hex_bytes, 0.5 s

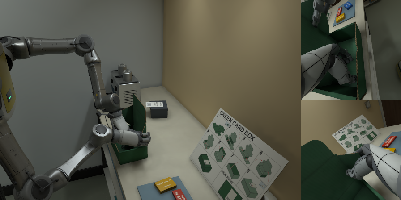R -33 684 1035, 50 41 76, 84 -1 -55, 16, tips 16 35 134, 26 68 135, 7 68 135, -11 68 131. L -175 806 1143, -16 98 14, -73 -21 65, 53, tips 13 -17 134, 25 -85 135, 6 -86 135, -12 -85 132. Base. Camera 1651, 0 43 90, 100 1 0

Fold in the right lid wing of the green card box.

8118C5670BB380C65C7737D97218017F98D47FF8018C28027FF8C57FE8008008008008008006258008008007F17FC7FA80180780D800800800800800800
